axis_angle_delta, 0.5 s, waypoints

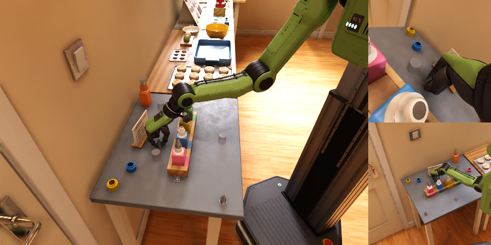R 618 -226 16, 0 0 -100, 98 -19 0, 6, tips 15 30 124, 16 58 125, 7 43 67, -10 40 59. Base. Camera 738 396 657, -26 -71 -65, -93 36 -2

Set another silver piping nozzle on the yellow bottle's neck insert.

position: -1.0 -0.1 5.3; rotation: -0.12 -0.05 -0.99 1.1; gripper: 0.0; thumb: 0.2 1.4 -0.4; index: 0.2 -1.4 -0.5; middle: 0.0 0.0 -0.3; ring: 0.0 0.2 -0.3
